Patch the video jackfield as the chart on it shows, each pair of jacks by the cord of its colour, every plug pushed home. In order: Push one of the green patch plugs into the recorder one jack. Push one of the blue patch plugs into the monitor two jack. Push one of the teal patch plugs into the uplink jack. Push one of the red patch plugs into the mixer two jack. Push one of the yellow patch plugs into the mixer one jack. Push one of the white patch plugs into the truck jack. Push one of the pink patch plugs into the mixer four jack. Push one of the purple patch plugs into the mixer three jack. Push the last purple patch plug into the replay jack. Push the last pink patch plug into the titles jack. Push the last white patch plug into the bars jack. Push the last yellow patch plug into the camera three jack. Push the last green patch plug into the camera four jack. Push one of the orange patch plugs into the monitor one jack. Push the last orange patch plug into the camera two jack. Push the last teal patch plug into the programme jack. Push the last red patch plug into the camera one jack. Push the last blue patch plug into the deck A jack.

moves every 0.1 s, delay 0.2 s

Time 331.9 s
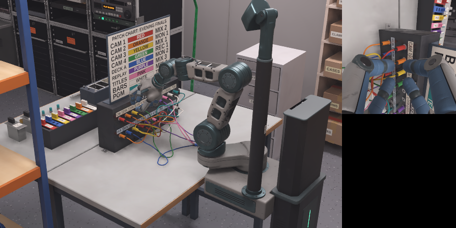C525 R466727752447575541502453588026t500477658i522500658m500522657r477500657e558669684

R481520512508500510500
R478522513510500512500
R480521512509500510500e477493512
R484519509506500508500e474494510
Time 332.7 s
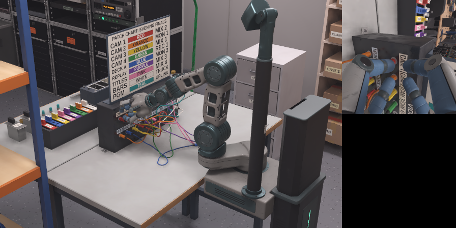C525 R452741761434555552513441580026t500477658i522500658m500522657r477500657e544665692

R494512505e485500507
R496509504e489501506
R497505502e493501504
R498504502
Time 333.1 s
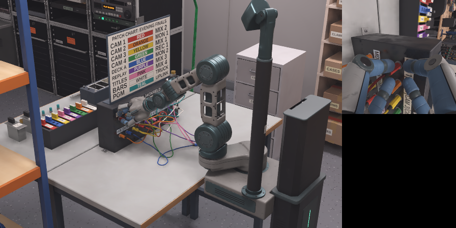C525 R450746762434555552513441579026t500477658i522500658m500522657r477500657e538665695

hold
hold
hold
R500500500t500506499i495500500m500496500r505500500
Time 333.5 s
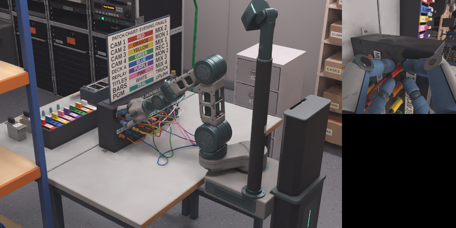C525 R449747763434555552513441579026t500477658i522500658m500522657r477500657e537665696

hold
Rt500501500i495500500m500495500
Ri495500500m500495500r499500500
Rt500506497i494500497m500495497r508500496
Rt500516493i482500490m500483491r520500490
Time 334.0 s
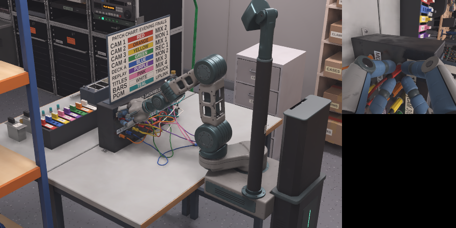C525 R449747763434555552513441579020t500478658i517500658m500517657r479500658e537665696

Rt500522488i473500481m500474482r531500481
Rt500522488i476500483m500476484r532500480
Rt500522487i477500483m500477484r533500478
Rm500477484r533500478
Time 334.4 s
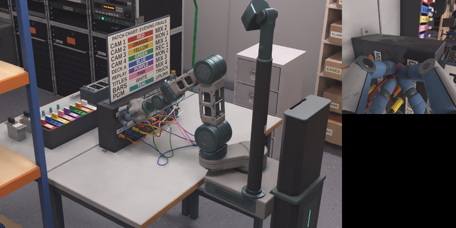C525 R449747763434555552513441580008t500482657i508500653m500509653r481500657e537665696

Rt500522487
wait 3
R499499501
R498499502
R497499503
R495499504
R494499505
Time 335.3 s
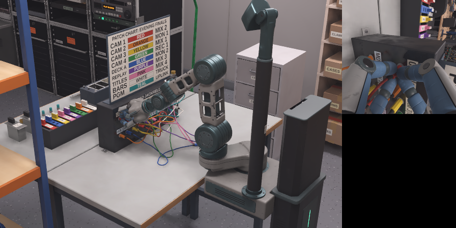C525 R449747763434555552513441580008t500482656i508500653m500509653r481500657e536665696

R493499506
R492499507
R491498507
R490499508
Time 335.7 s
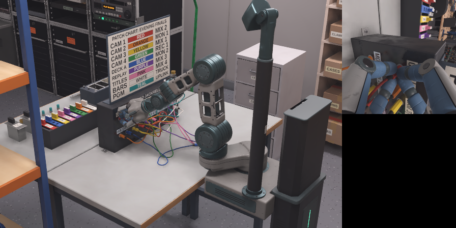C525 R449747763435556551513441580008t500482656i508500653m500509653r481500657e536665697

R489499509
R498501501500500500500
hold
R498502502
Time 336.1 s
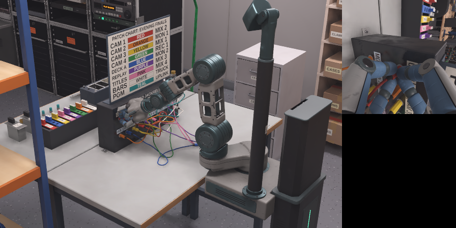C525 R449747763435556551512442580008t500483656i508500653m500509653r481500657e536665697

hold
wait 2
R499500501500500500500
hold
hold
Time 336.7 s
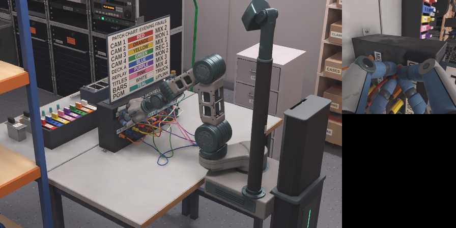C525 R449747763435557551512442580008t500483656i508500653m500509653r481500657e536665696

hold
R500500500
hold
Rm500478484
Ri479500484m500479484
Rt500521488i480500484m500480484r532500479
R499500501t500510495i491500493m500491493r516500492
R498501502t500499500i503500500m500503500r499500500
Rt500498500i505500501m500505501r498500500
Rt500498500i505500501m500505501r498500500
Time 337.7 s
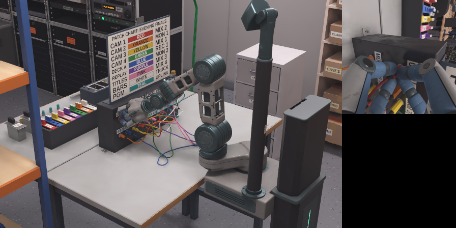C525 R449747763435556551512441580010t500482656i509500652m500511652r480500657e536665696

R501499499i503500500m500503500
R506495495i501500500m500501500
R513490490m500499500
R520485484t500499501i504500503m500504503r501500500e523499473
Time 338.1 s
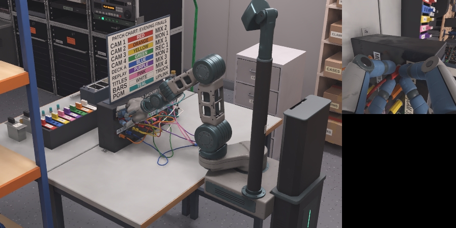C525 R449747763435556551512442580017t500479657i514500653m500515653r478500657e537665695

R528483480500501500500t500501500i506500503m500506503r504500499e528500462
R535482475499504499500t500506497i497500499m500498499r512500495e534501455
R538487480497511497500t500502499i502500501m500502501r503500499e531501461
R536493490495520495500t500505498i494500498m500494498r507500497e520500475
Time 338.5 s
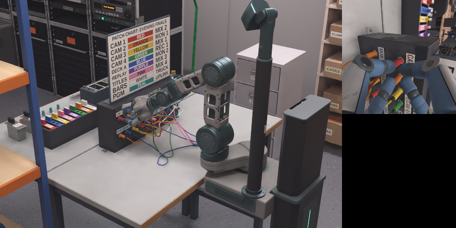C525 R458740756435556552513442580020t500479657i517500655m500518655r480500657e549665681

R532499500494527494500t500497502i504500502m500504502r497500502e506499490
R527502507493530495500t500502500i497500499m500497499r504500499
R524503510492531495500t500496502i505500503m500505503r495500503
R523503511491531496500i505500502r495500502
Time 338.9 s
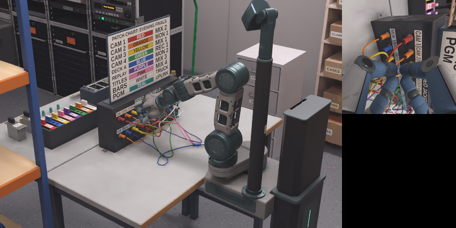C525 R474738753456564563533446578015t500482656i515500655m500517655r485500655e553665675

R524502511491531497500
R524501511491531498500i503500501
R524501512491531499500
R523501512491531499500
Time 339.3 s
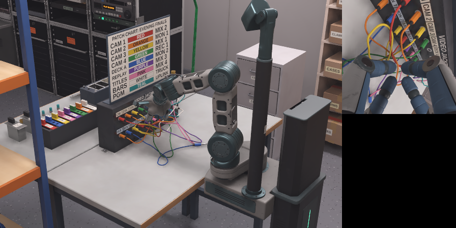C525 R485739757489574566562453563021t500480657i520500657m500520657r481500657e544665679

R524501513491531501500
R524501513491531502500
R525502513491531503500
R525504513491531504500
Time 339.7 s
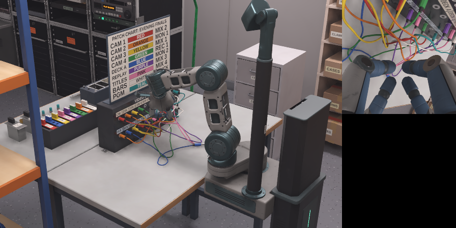C525 R496740762515582555585461536022t500479657i520500657m500520657r480500657e534667687

R525507513492530505500
R526510513493530506500
R525513512493529506500
R525517512494529507500
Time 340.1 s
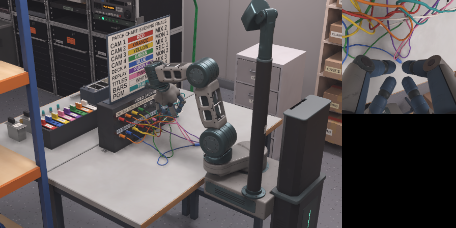C525 R507742767529589534595469499022t500479657i520500657m500520657r480500657e529668697

R523520511495527507500
R522522509497524507500
R518520508498520506500
R514517507499516505500
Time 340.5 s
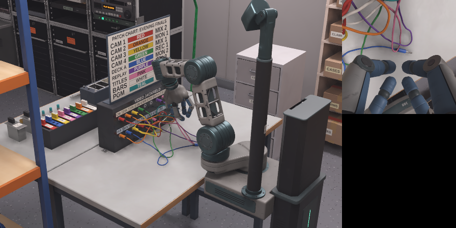C525 R517750771530594513590477463022t500479657i520500657m500520657r480500657e529669706

R511512505499511504500
R508508503499508503500
R504504502500505502500
hold
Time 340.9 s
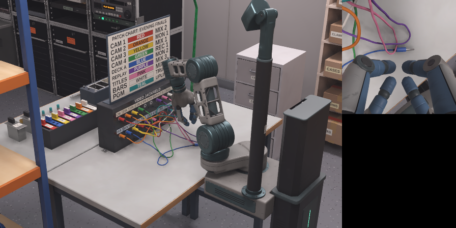C525 R522756773526596505581481445022t500479657i520500657m500520657r480500657e530670709

R500500500
hold
hold
R501502501500500498500
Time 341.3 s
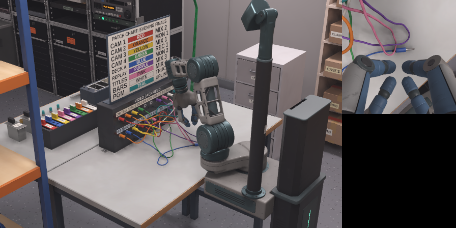C525 R523757773525597505579482442022t500479657i520500657m500520657r480500657e531670709

R503506501501501496500
R505511501501502492500
R508515501501502489500
R510520502502503486500
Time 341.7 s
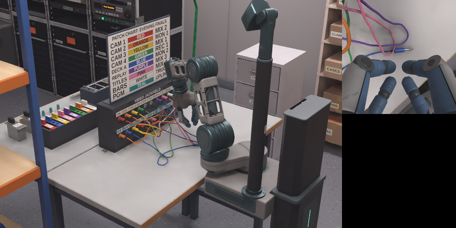C525 R524759774531595505577478441022t500479657i520500657m500520657r480500657e528671711

R513525502502504482500
R512527501502504482500
R509527501502503486500
R506524501501502491500
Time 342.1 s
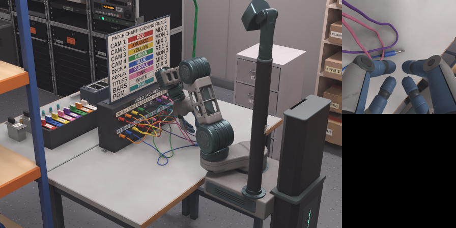C525 R530769775552585505567463436022t500479657i520500657m500520657r480500657e519677720

R503521500
R500518500
R500515500
R500512500
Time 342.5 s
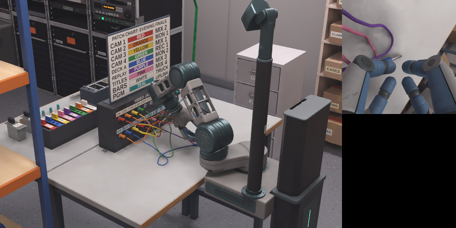C525 R532777775559581505563458435022t500479657i520500657m500520657r480500657e513683725

R500509500
R500507500
R500505499
R500504498500502500500
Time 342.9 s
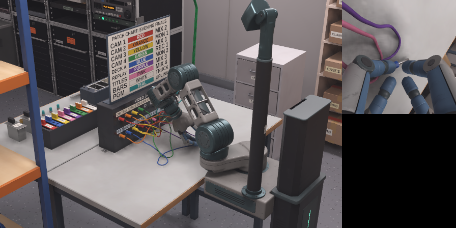C525 R532782775559581505563458435022t500479657i520500657m500520657r480500657e513685726

R501503496500503500500
R501502495500504500500
R502501494500505500500t500500501
R502501494500506500500
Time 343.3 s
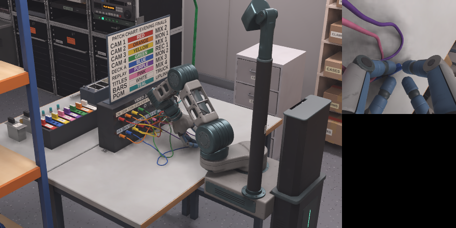C525 R532784773559581503560458432022t500480657i520500657m500520657r480500657e513685726

R501501494500505500500
R501501495500504500500
R501502497m500499500
Rt500501500i496500500m500495500r504500500
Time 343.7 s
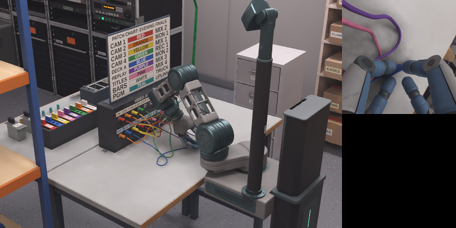C525 R532784771559581499555458428021t500480658i520500657m500520657r480500657e513685726

hold
Ri496500500
Rt500506498i494500497m500493497r507500497
Rt500515493i482500490m500482490r520500489
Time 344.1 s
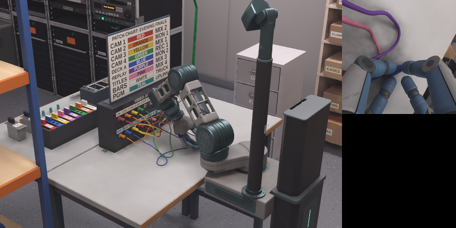C525 R532784770559581498555458428017t500480658i517500657m500516657r481500658e513685726

Rt500522488i473500482m500473482r530500481
Rt500523486i474500481m500474481r533500478
Ri475500483m500475482r533500478
Ri476500483
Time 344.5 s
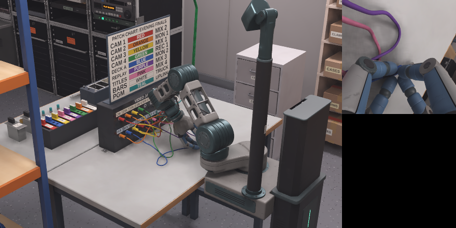C525 R532784770559581498555458428005t500484656i509500653m500508653r483500657e513685726

Rt500520488
hold
hold
R500497500
R500493500
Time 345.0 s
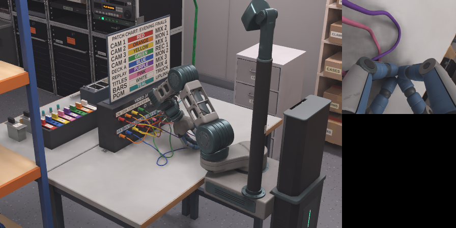C525 R532784771559581498555458428003t500486655i509500653m500508653r483500657e513685726

R500485500
R500476500
R500466500500498500500
R500459500500496500500
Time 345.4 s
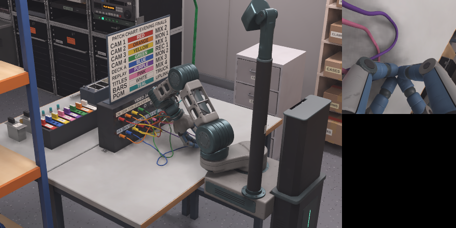C525 R532780771559581498555458428003t500486655i509500653m500508653r483500657e514683724

R499453500500493500500
R496451501500489500500
R493454502499483499500
R490460502499479499500
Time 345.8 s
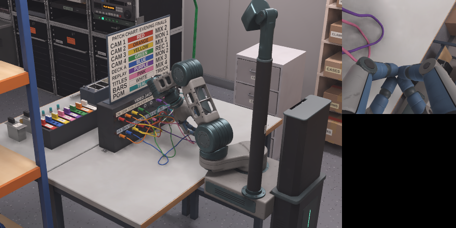C525 R532762771558581504561459432003t500486655i509500653m500508653r483500657e518675717

R487467503500475499500
R486473504500473500500
R485479504500471500500
R484483504500470500500
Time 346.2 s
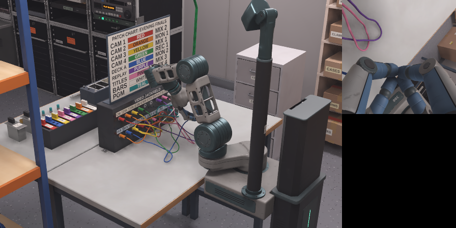C525 R526744773552582524582459460003t500486655i509500653m500508653r483500657e524669707

R484487504500469500500
R484490505500469500500
R485493505499469500500e523495475
R485495505499469501500
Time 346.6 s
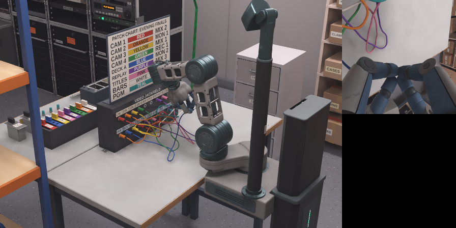C525 R519739775537582545591459500003t500486655i509500653m500508653r483500657e533666697

R485497505500468501500
R484499506500468501500
R484500506499469501500
R485500506499469501500
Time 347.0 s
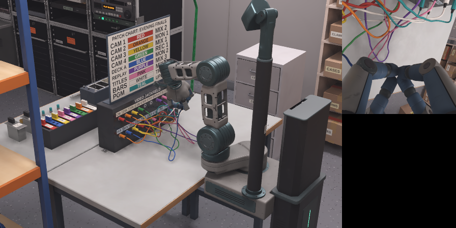C525 R513738777516582555584459536003t500486655i509500653m500508653r483500657e542665688

R485500506499468500500
R485500507499468500500
R485501507499468501500
R485502508499468501500
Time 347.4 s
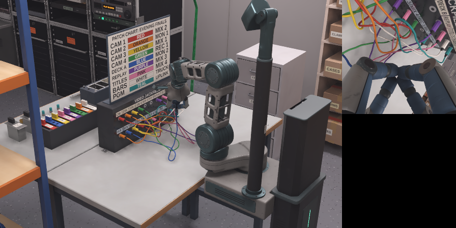C525 R505738780491583555558460570003t500486655i509500653m500508653r483500657e547665685

R485502508499469500500
R484504509499469500500
R481507511499472501500
R479511514499477501500
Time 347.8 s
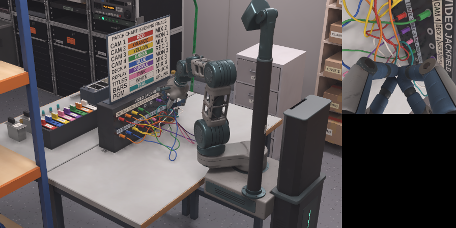C525 R498738782468583545521460589003t500486655i509500653m500508653r483500657e543666690

R478514516499485500500
R480515516499493500500
R485512513
R490508509
